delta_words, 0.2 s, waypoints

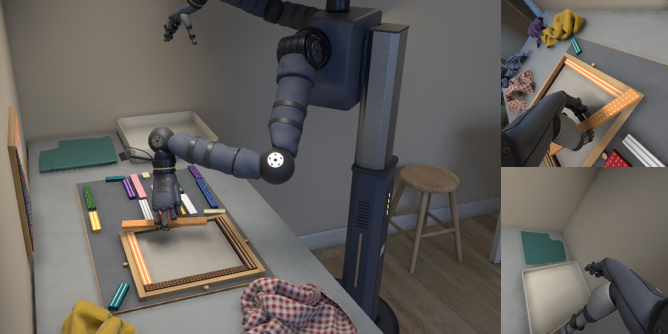R -243 373 1952, 0 100 0, -88 0 47, 96, tips 15 -12 123, 21 106 124, 4 106 125, -13 107 122, -28 104 102. L -225 741 1311, 5 95 30, -6 -30 95, 21, tips 15 -29 124, 24 -65 125, 6 -65 125, -10 -40 63, -22 -40 57. Base. Camera 804, 1 40 91, 100 -1 0

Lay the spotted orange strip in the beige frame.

L right 17 down 1 away 14 tipaway 2 ccw 9 close 15t500498499i500502500m500501500r500500500l500500500 B500500500
